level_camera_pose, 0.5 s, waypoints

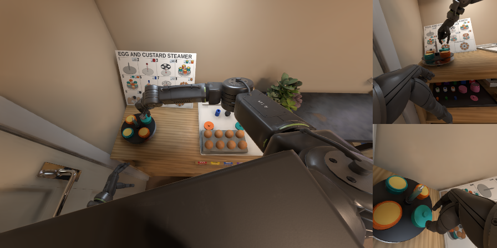R -210 530 365, 1 100 2, -86 0 51, 15, tips 12 20 104, 12 59 105, 6 36 62, -8 34 55, -18 33 49. L -263 623 84, 48 77 41, 33 27 -90, 81, tips 13 10 103, 18 -89 104, 3 -90 105, -11 -90 102, -24 -88 86. Base. Head -15 60. Camera 631, 0 87 50, 100 0 0
R447633341501600502414500551015t500500500i500500500m500500500r500500500l500500500 L434656271548577541533527410081t500500500i500500500m500500500r500500500l500500500 B500500500 E500500

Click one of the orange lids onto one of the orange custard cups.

R494634339501600502414500551015l500500501
